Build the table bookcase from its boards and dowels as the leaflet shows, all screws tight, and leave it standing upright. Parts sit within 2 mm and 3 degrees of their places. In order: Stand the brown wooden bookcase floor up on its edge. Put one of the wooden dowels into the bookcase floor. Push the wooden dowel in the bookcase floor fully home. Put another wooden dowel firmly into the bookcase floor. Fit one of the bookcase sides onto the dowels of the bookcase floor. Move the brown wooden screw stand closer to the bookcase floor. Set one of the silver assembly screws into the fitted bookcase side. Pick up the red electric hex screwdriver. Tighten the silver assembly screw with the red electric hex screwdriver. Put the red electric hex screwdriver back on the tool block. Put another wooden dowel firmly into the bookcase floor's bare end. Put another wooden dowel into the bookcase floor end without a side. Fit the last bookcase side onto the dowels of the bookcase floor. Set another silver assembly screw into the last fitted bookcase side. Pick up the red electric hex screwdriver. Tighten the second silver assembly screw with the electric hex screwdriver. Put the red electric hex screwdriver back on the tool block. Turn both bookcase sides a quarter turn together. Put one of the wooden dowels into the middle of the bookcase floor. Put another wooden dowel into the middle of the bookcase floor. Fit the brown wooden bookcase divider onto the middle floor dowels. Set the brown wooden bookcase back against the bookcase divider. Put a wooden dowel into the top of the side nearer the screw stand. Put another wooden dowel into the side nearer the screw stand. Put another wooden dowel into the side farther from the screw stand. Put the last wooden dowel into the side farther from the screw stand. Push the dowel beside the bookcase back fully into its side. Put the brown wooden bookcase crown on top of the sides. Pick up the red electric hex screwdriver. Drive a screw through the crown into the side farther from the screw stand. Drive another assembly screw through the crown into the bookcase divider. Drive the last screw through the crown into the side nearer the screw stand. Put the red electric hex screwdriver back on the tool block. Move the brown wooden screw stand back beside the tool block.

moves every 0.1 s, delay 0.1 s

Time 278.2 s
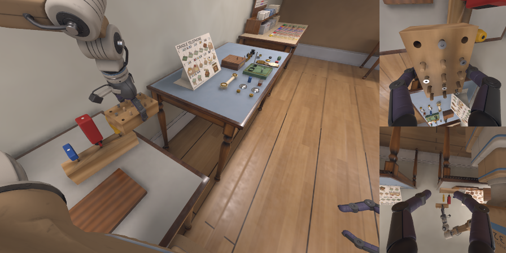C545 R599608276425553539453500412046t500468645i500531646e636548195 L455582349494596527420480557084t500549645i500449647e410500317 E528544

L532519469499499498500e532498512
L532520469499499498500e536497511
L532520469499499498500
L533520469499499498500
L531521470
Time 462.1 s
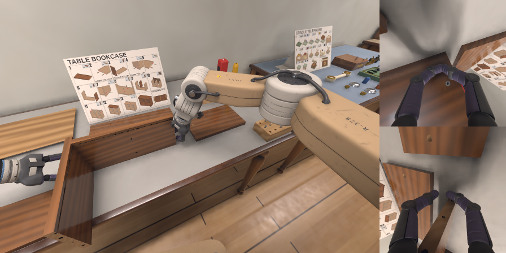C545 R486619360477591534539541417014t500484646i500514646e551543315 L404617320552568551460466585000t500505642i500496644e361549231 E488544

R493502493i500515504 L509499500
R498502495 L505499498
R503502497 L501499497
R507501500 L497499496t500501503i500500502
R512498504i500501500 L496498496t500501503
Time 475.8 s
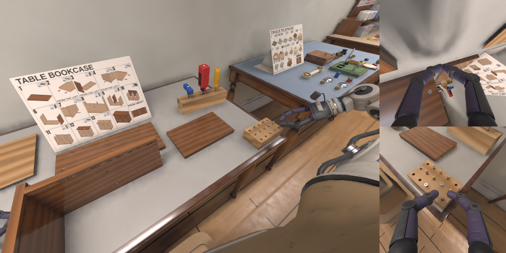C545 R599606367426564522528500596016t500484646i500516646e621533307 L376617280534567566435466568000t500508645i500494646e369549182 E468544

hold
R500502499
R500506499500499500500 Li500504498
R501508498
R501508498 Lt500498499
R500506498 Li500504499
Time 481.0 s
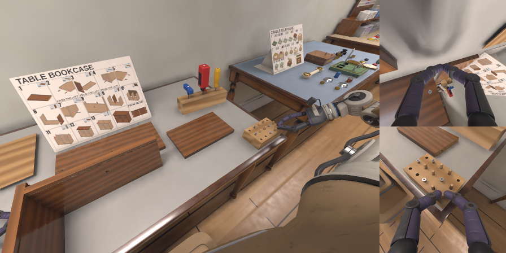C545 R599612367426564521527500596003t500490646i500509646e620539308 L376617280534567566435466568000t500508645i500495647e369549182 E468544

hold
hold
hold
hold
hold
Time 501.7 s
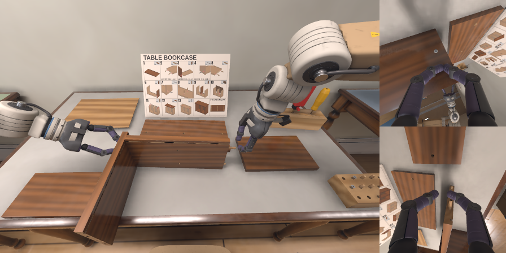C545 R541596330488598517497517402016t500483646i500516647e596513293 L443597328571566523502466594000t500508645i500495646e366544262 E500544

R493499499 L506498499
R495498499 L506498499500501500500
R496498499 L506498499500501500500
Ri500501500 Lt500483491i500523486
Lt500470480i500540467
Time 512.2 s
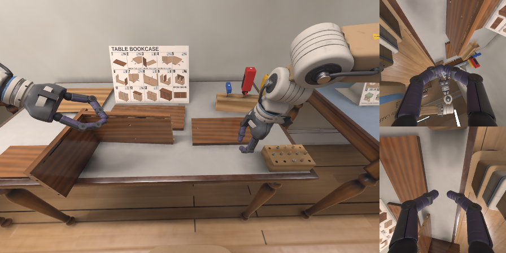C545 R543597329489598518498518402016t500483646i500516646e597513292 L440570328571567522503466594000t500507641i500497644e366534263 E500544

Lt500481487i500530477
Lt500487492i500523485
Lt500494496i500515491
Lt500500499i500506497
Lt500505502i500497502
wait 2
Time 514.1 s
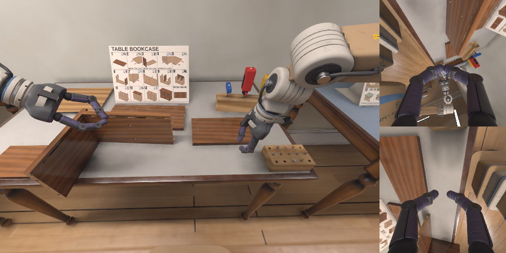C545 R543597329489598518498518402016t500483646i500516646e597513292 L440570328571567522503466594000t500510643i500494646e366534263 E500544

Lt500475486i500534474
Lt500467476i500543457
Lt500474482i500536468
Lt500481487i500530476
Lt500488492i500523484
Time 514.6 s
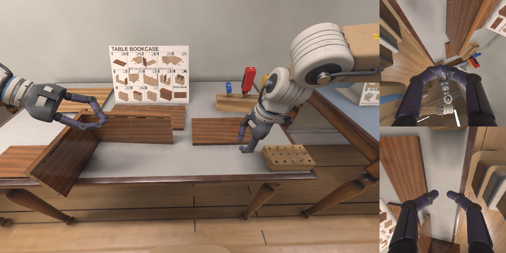C545 R543597329489598518498518402016t500483646i500516646e597513292 L440570328571567522503466594000t500505640i500496644e366534263 E500544

Lt500494496i500515491
Lt500500499i500506498
Lt500505503i500497503
Lt500504502
hold
Lt500490496i500515492
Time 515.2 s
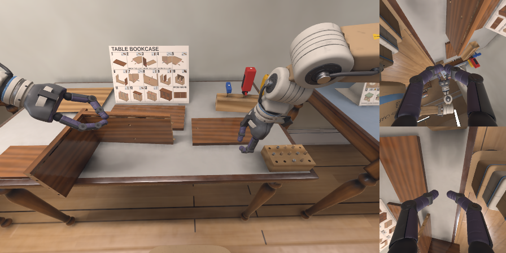C545 R543597329489598518498518402016t500483646i500516646e597513292 L440570328571567522503466594001t500511643i500493646e366534263 E500544

Lt500475486i500535473
Lt500467476i500543456
Lt500474482i500537467
Lt500481488i500530476
Lt500488493i500523484
Lt500494497i500515491
Lt500500499i500507497
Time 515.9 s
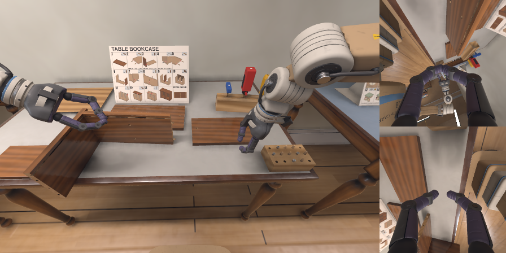C545 R543597329489598518498518402016t500483646i500516646e597513292 L440570328571567522503466594000t500506640i500496644e366534263 E500544

Lt500506503i500498502
Lt500505502
Li500498501
Lt500489495i500517490
Lt500473484i500536471
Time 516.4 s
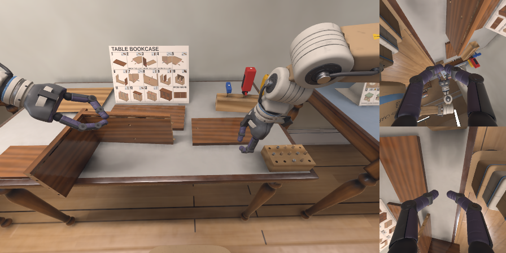C545 R543597329489598518498518402016t500483646i500516646e597513292 L440570328571567522503466594000t500509642i500496645e366534263 E500544

Lt500466474i500544454
Lt500472480i500538464
Lt500479486i500533473
Lt500486491i500526481
Lt500492495i500518488
Lt500497499i500510495
Lt500503501i500501500
Lt500505502i500497502
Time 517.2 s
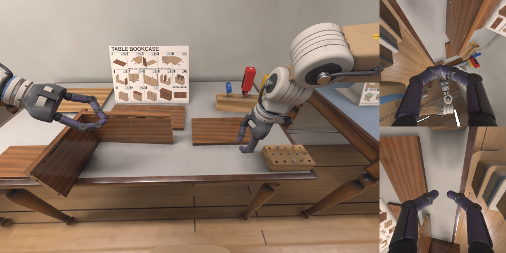C545 R543597329489598518498518402016t500483646i500516646e597513292 L440570328571567522503466594000t500508641i500496644e366534263 E500544

hold
Lt500499500i500503499
Lt500481490i500526482
Lt500468479i500542462
Lt500468477i500542458
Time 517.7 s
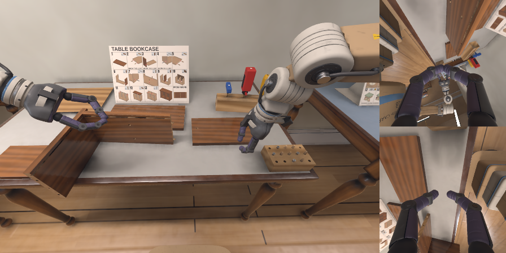C545 R543597329489598518498518402016t500483646i500516646e597513292 L440570328571567522503466594000t500506641i500497643e366534263 E500544

Lt500475483i500537468
Lt500482487i500531476
Lt500488492i500524484
Lt500494496i500516491
Lt500499500i500507497
Lt500504502i500498502
Lt500504502i500497502
hold
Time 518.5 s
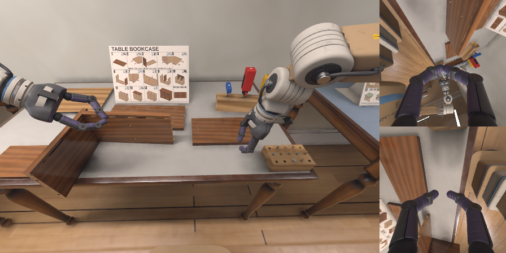C545 R543597329489598518498518402016t500483646i500516646e597513292 L440570328571567522503466594000t500510642i500495645e366534263 E500544

Lt500495499i500507497
Rt500495500i500506500 L502498499t500484494i500521488
R505498503503499501500t500483500i500517500 L509498503501499501500t500496499i500508495
R510498507506499502500t500472500i500528500 L518499509503499502500t500524504i500477504
R516498512510498503500t500474500i500526500 L528499514508497504500t500544503i500454504
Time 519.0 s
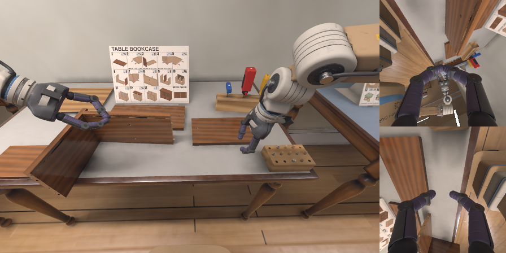C545 R545596331487597522498522402046t500467646i500530647e600513292 L444570330570567524503464593001t500512643i500494645e368534266 E500544

R521498517514497503500i500518500 L534499517513494506500t500541502i500453503
R522498519516496504500 L540498520516492507500t500523499i500469499
R522498519515496504500 L544499523516492507500i500488497
R523498519515497504500 L547500524516492507500t500501500i500497498
R523498520516497505500 L549501526516493507500t500499500i500500499
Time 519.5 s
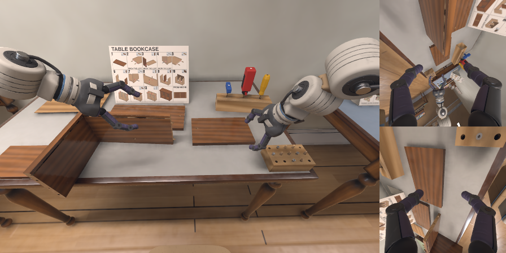C545 R556596342479587545502546411080t500451646i500548647e615519284 L464571342558566548498442581085t500552645i500450647e379533280 E500544

R522498519515496505500 L548503525516493507500i500501500e544494536
R522497519515496504500 L547506525516492507500t500498500e550498535
R521497519515497504500 L543508523516492507500t500499501i500501500e552503532
R520498519516497504500 L540512521516492507500i500501500e553507527
R521498520516496505500 L536520519515493506500e548513521
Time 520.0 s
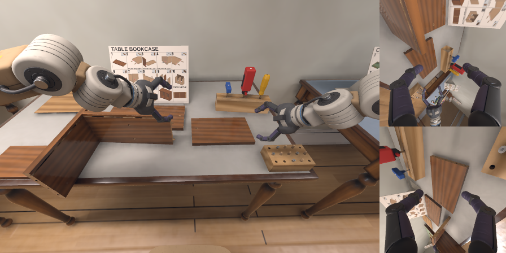C545 R566595354469570564503568427080t500451646i500548647e628530273 L487574357542556572498422562082t500550646i500451647e404532297 E500544

R521498519516496505500 L530528516512494505500t500499500i500501500e540522515
R518497517514497504500 L518532510507497503500e523524508
R515497514512498503500 L508534504
R510498510509498502500 L502529501
R507498507507498502500 L500520500
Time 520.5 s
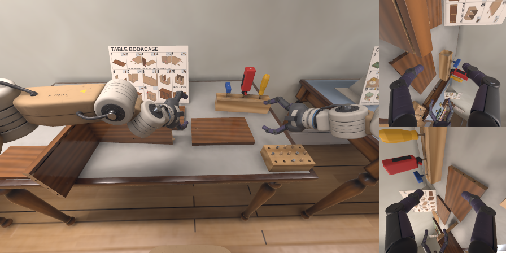C545 R575594363462552576502583444080t500451646i500548647e634538266 L496591362536550579499416554081t500549646i500451647e415543301 E500544

R504498503 L499511499
L499503499501500500500
hold
hold
hold
hold
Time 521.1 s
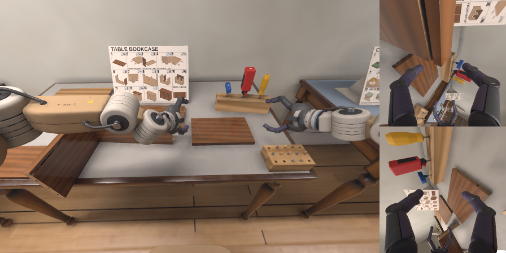C545 R577594364460549577502585447080t500451646i500548647e634539265 L497594362536549579499415553081t500549646i500451647e415545301 E500544

hold
R498498499 L497498499
R497498499
hold
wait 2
R498506499 L500507498
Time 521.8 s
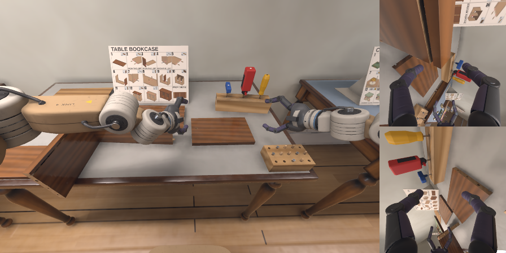C545 R576594364460549577502585447080t500451646i500548647e634539266 L496594362536549579499415553081t500549646i500451647e414545301 E500544

R497515499 L501516498
R496522499 L502522499500499499500
R496523499 L502524499
R496522499501500500500 L502523498
R496519499 L502520498
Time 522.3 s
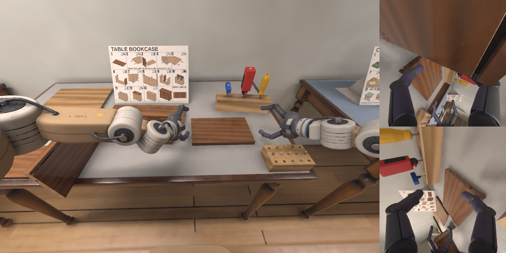C545 R575605364460549577502585447080t500451646i500548647e632544269 L497605362535549580498415553081t500549646i500451647e416551301 E500544

R497516499 L501516498
R498512499e495505507 L500512499
R498509499e495503507 L500509499
R498505499 L500506499
hold
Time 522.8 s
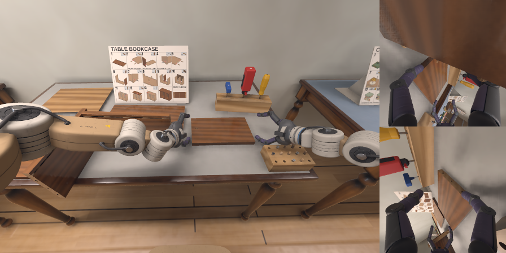C545 R574612364460549578501585447080t500451646i500548647e630547271 L498613362535549580498415553081t500549646i500451647e418554301 E500544

hold
R499499498
hold
L499499499
hold
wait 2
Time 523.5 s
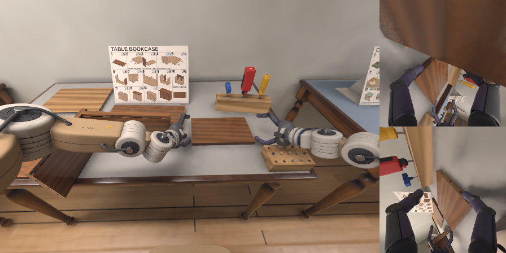C545 R574613364460549578501585447080t500451646i500548647e630548271 L498613362535549580498415553081t500549646i500451647e418554301 E500544

R497498499 L501498499
R493498499 L506498499
R489498499 L510499499
R488498499 L511499499
R487498499 L512498498
hold
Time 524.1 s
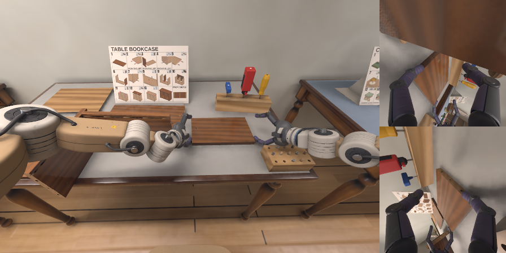C545 R572613365462550578503585447080t500451646i500547646e630548272 L501613363534550580500415553080t500549646i500452646e422555301 E500544

R488497498 L509497498
hold
R489498498i500501501 L508498497i500500501
L508498497
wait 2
R489495499 L508495498
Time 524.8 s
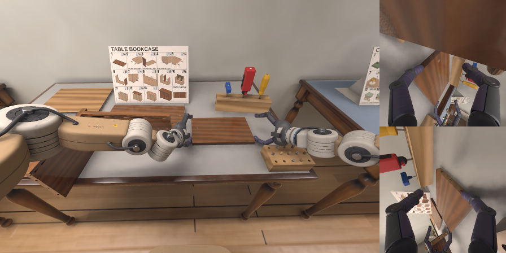C545 R572613365463550578504585447080t500451646i500547646e629547273 L501613363533550580502415553080t500549646i500452646e422555301 E500544

R489491500i500502501 L508491499
R489485501i500501501 L508485500i500501501
R489478502 L508478501i500504501
R489472503i500496501 L508472502i500507501
R489466504i500494501 L508466503i500509501
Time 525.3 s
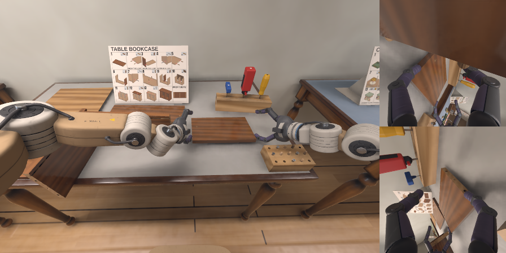C545 R572606366463550578505585447086t500451646i500554647e630544272 L501606364533550580502415553086t500549646i500446646e421552301 E500544

R489461504i500493501 L508460503i500510501
R488456504i500492501 L507456503i500511501
R488456503i500491501 L507455502i500511501
R488459502 L507458501i500512500
R489464501i500491500 L508464500
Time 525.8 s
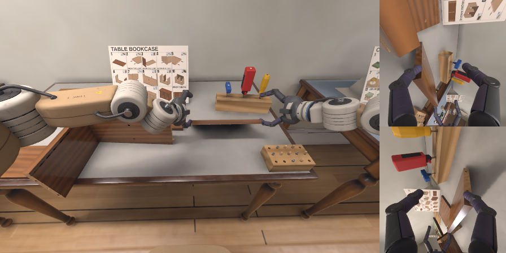C545 R572586368463550578505585447083t500451646i500550647e631536270 L500586367533551580502415553083t500549646i500449647e421543302 E500544

R489469501 L508470499i500511500
R489475501i500491500 L508476498
R489481500 L508481498
R489486499i500490500 L507486498
R489491499 L507492497
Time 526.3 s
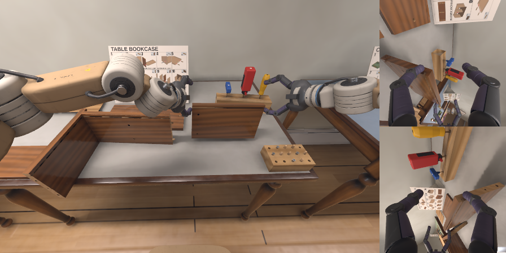C545 R571577369463551578505585447082t500451646i500550646e631532270 L500576368533551580502415553078t500549646i500454646e422538302 E500544

Ri500490500
Li500505501
hold
Ri500491501 Li500504501
hold
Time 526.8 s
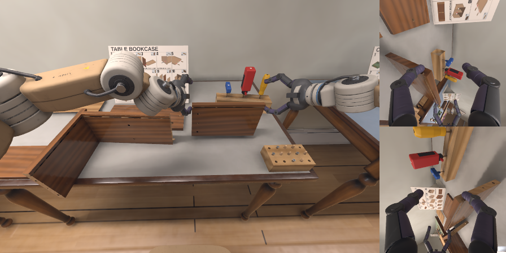C545 R571576369463551578505585447080t500451646i500548646e631532270 L500576368533550580502415553079t500549646i500453647e421538302 E500544

Li500505500
Li500505500
Ri500493501
Ri500494501
hold
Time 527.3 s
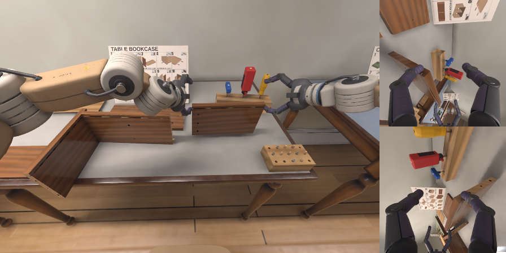C545 R571576369463550578504585447079t500451646i500546647e631532270 L500576368533550580502415553081t500549646i500451646e421538302 E500544

Ri500495500
hold
Ri500495500
Ri500495500
Li500507501
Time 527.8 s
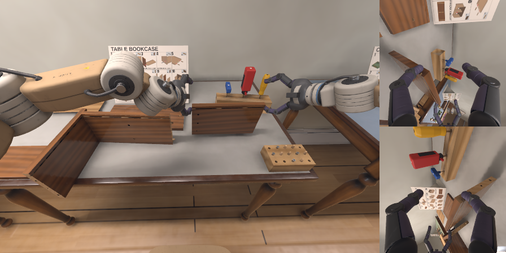C545 R571576369462550578504585447080t500451646i500547647e631532270 L500576368533550580502415553081t500549646i500451646e421538302 E500544

hold
Li500508501
hold
Li500508500
hold
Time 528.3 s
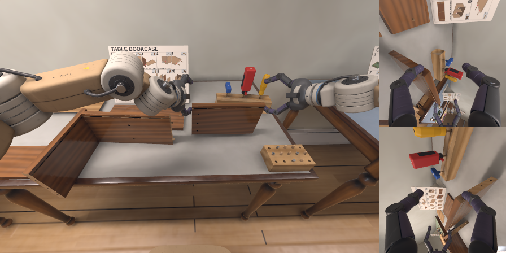C545 R571576369462550578504585447081t500451646i500548646e631532270 L500576368533550580502415553080t500549646i500452647e421538302 E500544

L507496497
hold
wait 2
Ri500494501 Li500505500
hold
R490499499499500504500 L507500497499500496500
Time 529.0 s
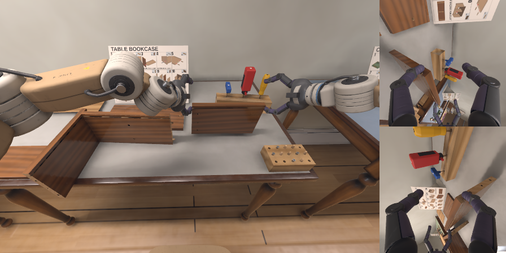C545 R571576369462550578504585447081t500451646i500549647e631532270 L501576368534550580501415553079t500549646i500453646e422538302 E500544

R490503499497500504500 L507504498497500496500
R489506499496500504500 L507507498496499496500i500504501
R489507499496500504500i500492500 L506508498496499496500
R489505499 L507506497497500495500
R489503499 L508503497
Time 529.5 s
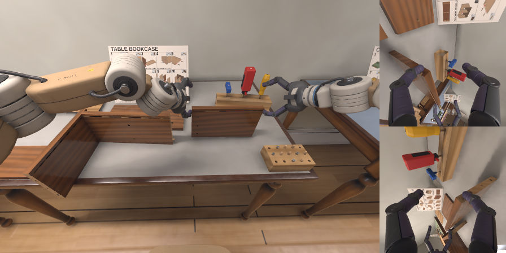C545 R571581370462554575504582443081t500451646i500548647e629532272 L500581368533555577502418557081t500549646i500452647e422540302 E500544

L508500497
R489497498
R489496498500499504500i500494501
hold
hold
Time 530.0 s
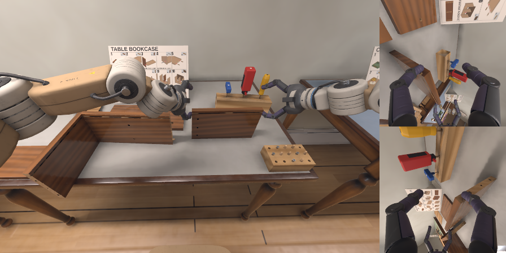C545 R571582370462555575504582442080t500451646i500547646e629533272 L500582368533555577502418558080t500549646i500452647e422540302 E500544

R494495499 L502496497
R499494498 L497495496
R503487496i500495501 L493488494
R506478492 L491479491
R506469488i500501500 L492470488i500500499
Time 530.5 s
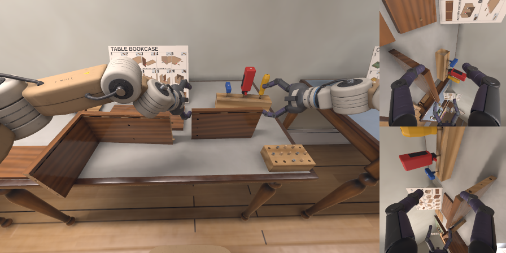C545 R572579369460554574502582442076t500451646i500543647e631532269 L499579366535554577499418558076t500549646i500456647e419539302 E500544

R504464487i500504499 L494464487i500497499
R502467488i500505499 L496467488i500496499
R502475491 L497475491
R500487495 L498486495i500498500
R499494498
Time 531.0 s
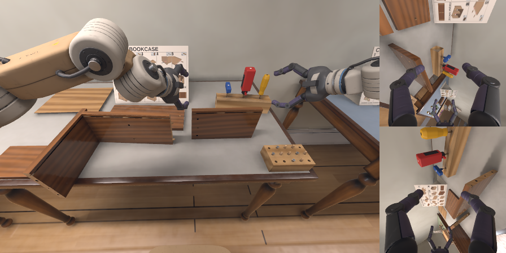C545 R575565364460553575501582443080t500451646i500547647e633528265 L497565362535553577498418558079t500549646i500453646e419531301 E500544

L499498498
hold
hold
hold
B504500500
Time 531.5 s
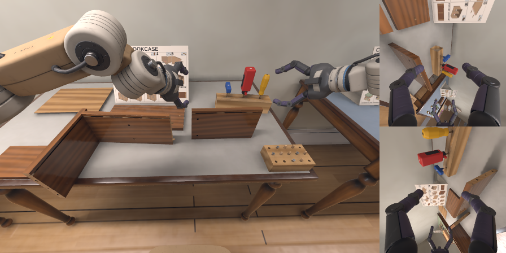C545 R574564364460553575501582442080t500451646i500548647e633528265 L497564361535554577498419558080t500549646i500452646e419530301 E500544

B511499500
B519498500
B526498500
B532497500
B536497500
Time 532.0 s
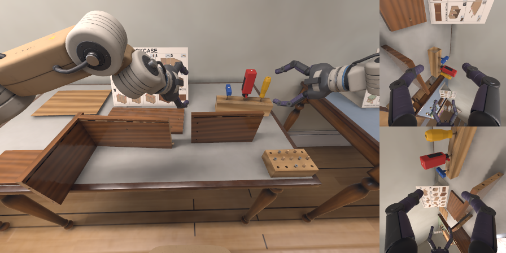C545 R575564364460553575501582442080t500451646i500548647e633528267 L497564362535554577498419558080t500549646i500452646e419531303 E500544

B540497500
B541497500
B541496500
B539497500
B536497500
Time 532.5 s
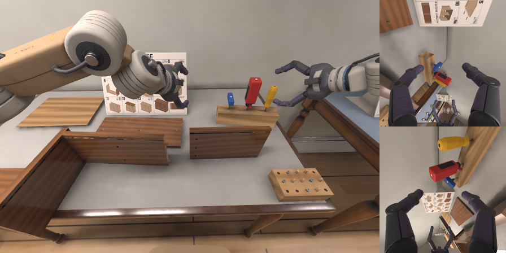C545 R574564364460553574501582442080t500451646i500548647e633528266 L497564361535554577498419558080t500549646i500452646e419530303 E500544

B531497500
B525498501
B517499501
B509499500
hold
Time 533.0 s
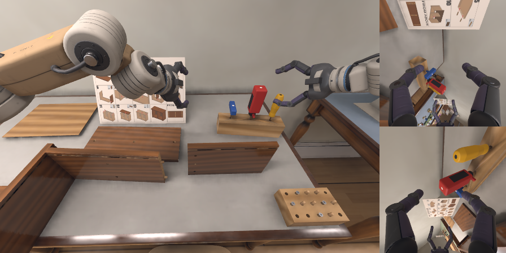C545 R574564363460553575501582442080t500451646i500548647e633528264 L497564361535554577498419558080t500549646i500452646e419530301 E500544

hold
hold
hold
R496493498497501499500t500508500i500493500
R493485493493501497500t500513500i500488500
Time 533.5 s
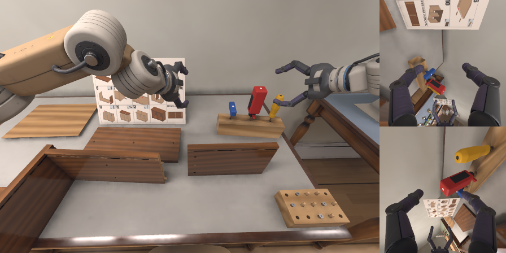C545 R574564363460554574501581442080t500451646i500548647e633527265 L497564361535554577498419558080t500549646i500452646e419530301 E500544

R486478487488502495500i500488500
R481476482485503493500t500502500i500498500
R475477477483503493500t500511498i500483497
R471481473483503493500t500504500i500495500
R467487468483504492500t500502500i500498500e462462516
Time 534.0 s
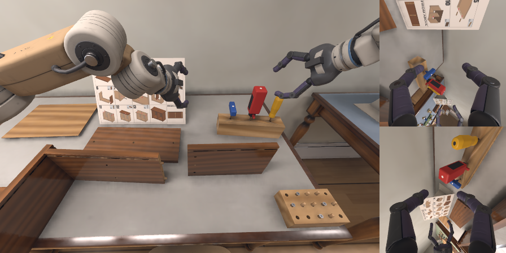C545 R566554355469573561505565424048t500467645i500531646e621510273 L497564361535554577498419558080t500549646i500452646e419531301 E500544

R465492466483504492500t500499501i500503501e458459510 L499498498
R463497464482503493500e455459505
R463502464482503493500e453463503
R465509465483503493500e454473506
R465515466483503493500e453481508
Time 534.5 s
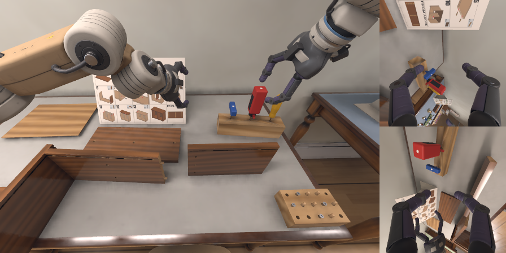C545 R548554337483591537507539408048t500467646i500532646e599491275 L497564361535554577498419558080t500549646i500452646e419530301 E500544

R469521470483503493500e456491512
R473526473483503493500
R478530478483502494500
R483534483485502495500e466512519
R490533490489502496500e475511514
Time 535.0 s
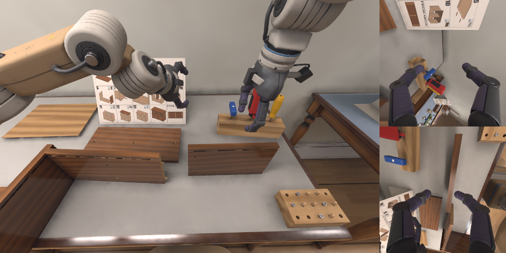C545 R534568322497600508505509400048t500468646i500532646e579491283 L497564361535554577498419558080t500549646i500452646e419530301 E500544

R495529494493501498500e485512512
R498522496
R500516498500500500500
R500507499
R500501499
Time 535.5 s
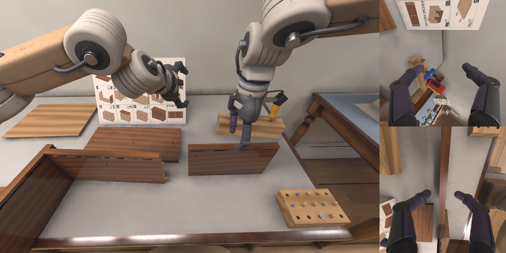C545 R532581320500600500503500400048t500468646i500532646e576495287 L497564361535554577498419558080t500549646i500452646e419530301 E500544

hold
hold
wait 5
R501499499
hold
hold
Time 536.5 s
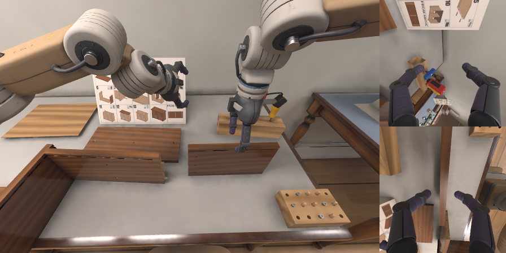C545 R533581320500600500503500400048t500468646i500532646e576496287 L497564361535554577498419558080t500549646i500452646e419530301 E500544

hold
R500511498
R500521498
R501523498
R500518499500500500500
R500514499
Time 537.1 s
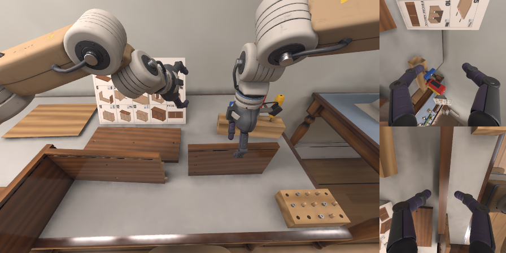C545 R533589320500600500503500400048t500468646i500532646e576501291 L497564361535554577498419558080t500549646i500452646e419530301 E500544

R500509498
hold
hold
hold
Rt500505500i500495500
